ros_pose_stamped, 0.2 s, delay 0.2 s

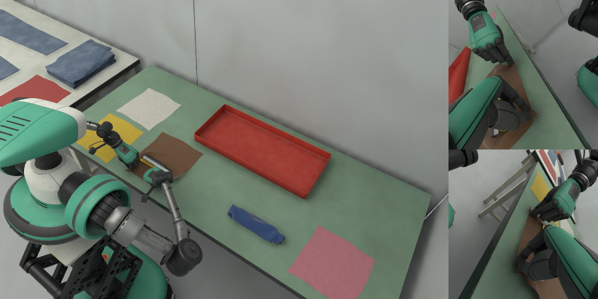R 355 -85 23, 27 2 -96, 5 100 3, 0, tips 10 41 124, 18 49 125, 6 45 63, -10 43 56, -22 42 51. L 360 77 18, 8 0 -100, -2 100 -1, 0, tips 14 -40 125, 16 -53 126, 6 -44 70, -10 -40 62, -21 -39 56. Base. Camera -197 -805 1274, 55 36 -76, 58 -82 3
right_pose: {position: {x: 0.3554, y: -0.0849, z: 0.0230}, orientation: {x: 0.029, y: 0.990, z: 0.013, w: 0.138}}
right_gripper: {position: 0.0000}
right_thumb: {thumb_x: 0.0099, thumb_y: 0.0414, thumb_z: 0.1236}
right_index: {index_x: 0.0180, index_y: 0.0487, index_z: 0.1248}
right_middle: {middle_x: 0.0063, middle_y: 0.0449, middle_z: 0.0625}
right_ring: {ring_x: -0.0097, ring_y: 0.0428, ring_z: 0.0557}
right_little: {little_x: -0.0218, little_y: 0.0415, little_z: 0.0508}
left_pose: {position: {x: 0.3604, y: 0.0766, z: 0.0176}, orientation: {x: -0.012, y: 0.999, z: -0.002, w: 0.039}}
left_gripper: {position: 0.0000}
left_thumb: {thumb_x: 0.0139, thumb_y: -0.0399, thumb_z: 0.1247}
left_index: {index_x: 0.0165, index_y: -0.0535, index_z: 0.1259}
left_middle: {middle_x: 0.0061, middle_y: -0.0438, middle_z: 0.0700}
left_ring: {ring_x: -0.0096, ring_y: -0.0401, ring_z: 0.0621}
left_little: {little_x: -0.0207, little_y: -0.0392, little_z: 0.0557}
base: {forward: 0.0000, left: 0.0000, turn_left: 0.000}

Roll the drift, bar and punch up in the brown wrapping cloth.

right_pose: {position: {x: 0.3743, y: -0.0856, z: 0.0504}, orientation: {x: 0.029, y: 0.995, z: 0.012, w: 0.095}}
right_thumb: {thumb_x: 0.0168, thumb_y: 0.0592, thumb_z: 0.1165}
right_index: {index_x: 0.0203, index_y: 0.0305, index_z: 0.1158}
right_middle: {middle_x: 0.0063, middle_y: 0.0446, middle_z: 0.0631}
right_ring: {ring_x: -0.0102, ring_y: 0.0424, ring_z: 0.0558}
right_little: {little_x: -0.0214, little_y: 0.0415, little_z: 0.0508}
left_pose: {position: {x: 0.3745, y: 0.0760, z: 0.0425}, orientation: {x: -0.012, y: 1.000, z: -0.002, w: 0.014}}
left_gripper: {position: 0.0004}
left_thumb: {thumb_x: 0.0208, thumb_y: -0.0800, thumb_z: 0.1020}
left_index: {index_x: 0.0248, index_y: -0.0153, index_z: 0.1015}
left_middle: {middle_x: 0.0061, middle_y: -0.0438, middle_z: 0.0651}
left_ring: {ring_x: -0.0095, ring_y: -0.0405, ring_z: 0.0578}
left_little: {little_x: -0.0209, little_y: -0.0402, little_z: 0.0524}
base: {forward: 0.0000, left: -0.0002, turn_left: 0.000}
